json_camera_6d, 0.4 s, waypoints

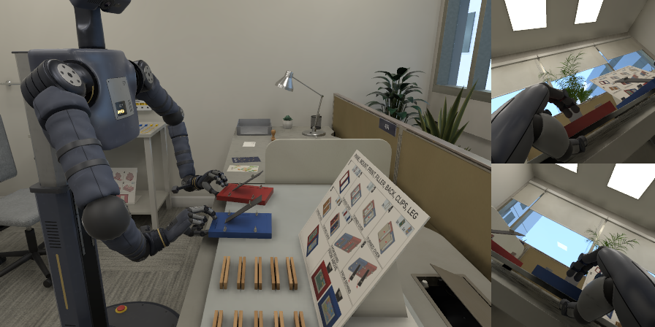R -112 189 1090, 88 22 41, 31 -94 -15, 37, tips 15 21 124, 23 73 126, 6 73 125, -10 40 66, -22 39 60. L -93 102 1374, 70 50 -51, -24 84 49, 38, tips 15 -21 124, 24 -73 125, 6 -73 126, -10 -40 66, -22 -39 60. Base. Camera 541, -1 -96 -29
{"right": {"position": [-0.112, 0.189, 1.090], "rotation": [-0.355, -0.260, 0.898, 0.310, -0.939, -0.150], "gripper": 0.037, "thumb": [0.015, 0.021, 0.124], "index": [0.023, 0.073, 0.126], "middle": [0.006, 0.073, 0.125], "ring": [-0.010, 0.040, 0.066], "little": [-0.022, 0.039, 0.060]}, "left": {"position": [-0.093, 0.102, 1.374], "rotation": [-0.670, 0.222, -0.708, -0.244, 0.835, 0.492], "gripper": 0.038, "thumb": [0.015, -0.021, 0.124], "index": [0.024, -0.073, 0.125], "middle": [0.006, -0.073, 0.126], "ring": [-0.010, -0.040, 0.066], "little": [-0.022, -0.039, 0.060]}, "base": [0.000, 0.000, 0.000]}

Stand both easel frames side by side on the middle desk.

{"right": {"position": [-0.097, 0.188, 1.096], "rotation": [-0.355, -0.260, 0.898, 0.309, -0.939, -0.149], "gripper": 0.038, "thumb": [0.015, 0.020, 0.124], "index": [0.023, 0.073, 0.126], "middle": [0.006, 0.074, 0.125], "ring": [-0.010, 0.040, 0.066], "little": [-0.022, 0.039, 0.060]}, "left": {"position": [-0.080, 0.106, 1.363], "rotation": [-0.670, 0.223, -0.709, -0.245, 0.835, 0.493], "gripper": 0.038, "thumb": [0.015, -0.020, 0.124], "index": [0.024, -0.073, 0.125], "middle": [0.007, -0.073, 0.126], "ring": [-0.010, -0.040, 0.067], "little": [-0.021, -0.039, 0.059]}, "base": [0.000, 0.000, 0.000]}
